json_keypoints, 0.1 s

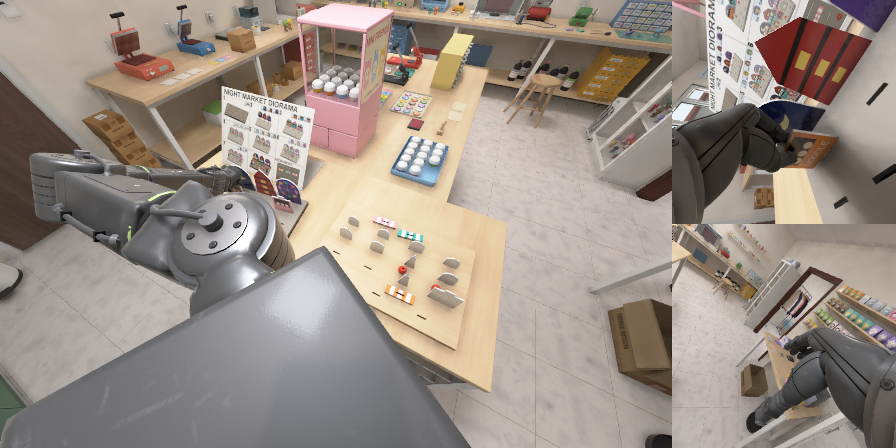R 479 -349 1312, 38 0 -92, 92 0 38, 81, tips 13 -10 103, 18 89 104, 3 90 105, -11 90 102, -24 88 86. L 104 768 900, -18 47 -86, -78 -60 -16, 3, tips 12 -29 105, 20 -44 106, 5 -45 106, -8 -35 50, -18 -35 45. Base. Head 57 54. Camera 91 62 1473, 32 50 -80, 84 -55 0
{"right": {"points": [433.2, -349.0, 1423.3, 432.9, -349.1, 1293.1, 525.8, -349.3, 1331.8], "thumb": [12.6, -10.4, 103.3], "index": [17.7, 89.0, 104.3], "middle": [3.3, 89.7, 105.3], "ring": [-10.5, 89.9, 102.2], "little": [-23.7, 87.9, 85.7]}, "left": {"points": [126.6, 711.4, 1003.9, 95.4, 761.1, 898.6, 113.6, 774.9, 902.3], "thumb": [11.9, -28.7, 104.7], "index": [19.9, -43.6, 106.0], "middle": [5.5, -45.2, 105.8], "ring": [-8.4, -34.7, 49.5], "little": [-18.5, -34.6, 44.8]}, "base": [0.0, 0.0, 0.000], "head": [0.994, 0.935]}

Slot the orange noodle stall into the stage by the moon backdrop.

{"right": {"points": [433.0, -349.0, 1423.4, 432.7, -349.0, 1293.3, 525.6, -349.3, 1331.9], "thumb": [12.5, -10.3, 103.3], "ring": [-10.6, 89.9, 102.2]}, "left": {"points": [119.7, 705.8, 1009.6, 92.7, 758.2, 904.1, 115.5, 775.6, 911.0], "thumb": [11.9, -25.2, 104.8], "index": [19.9, -50.6, 107.0], "middle": [5.5, -50.2, 105.9], "ring": [-8.5, -34.8, 49.5], "little": [-18.2, -34.7, 44.7]}, "head": [0.991, 0.935]}
